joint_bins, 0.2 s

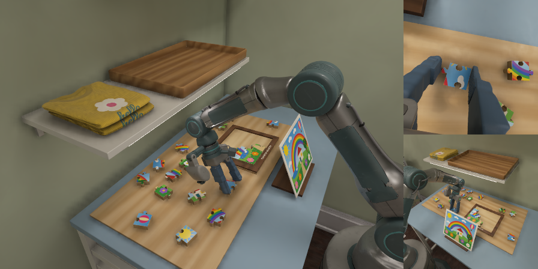R joints -12 37 90 3 81 4, 503 110 29, -47 -4 -88, -10 99 1, 58. Torso joints 18. Base. Camera 75 653 694, 60 -59 -54, -71 -71 -1

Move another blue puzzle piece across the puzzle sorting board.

128 128 128 128 128 128 186 128 128 128 128
